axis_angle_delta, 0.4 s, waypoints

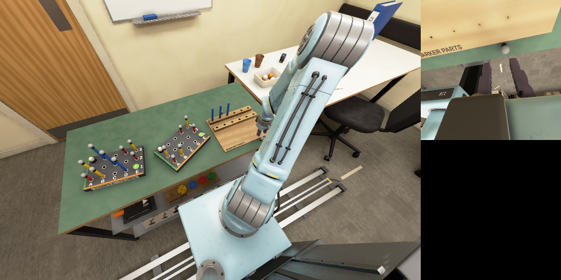R 335 -283 77, 1 0 -100, 1 -100 0, 30. Camera 5 153 698, 52 -25 -81, -43 -90 0

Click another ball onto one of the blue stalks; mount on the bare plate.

position: -0.3 -1.9 -2.1; rotation: -0.96 -0.23 -0.18 0.2
